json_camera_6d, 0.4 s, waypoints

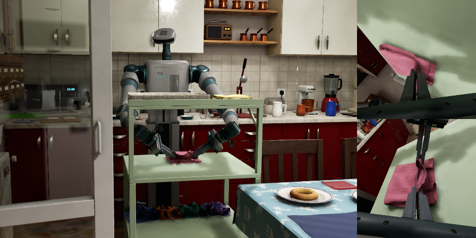R -32 201 2209, 63 50 60, 16 66 -73, 4. L 91 198 2233, -77 55 33, 16 66 -74, 4. Base. Camera 1301, 1 -99 -12
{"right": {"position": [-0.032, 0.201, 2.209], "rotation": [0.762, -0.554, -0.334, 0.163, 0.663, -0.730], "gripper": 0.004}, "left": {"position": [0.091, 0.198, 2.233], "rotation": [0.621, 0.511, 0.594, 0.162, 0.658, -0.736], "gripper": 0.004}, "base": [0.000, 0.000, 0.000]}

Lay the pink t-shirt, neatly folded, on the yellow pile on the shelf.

{"right": {"position": [-0.032, 0.202, 2.207], "rotation": [0.765, -0.555, -0.327, 0.165, 0.659, -0.733], "gripper": 0.000}, "left": {"position": [0.091, 0.199, 2.232], "rotation": [0.622, 0.511, 0.593, 0.165, 0.656, -0.737], "gripper": 0.000}, "base": [0.000, 0.000, 0.000]}
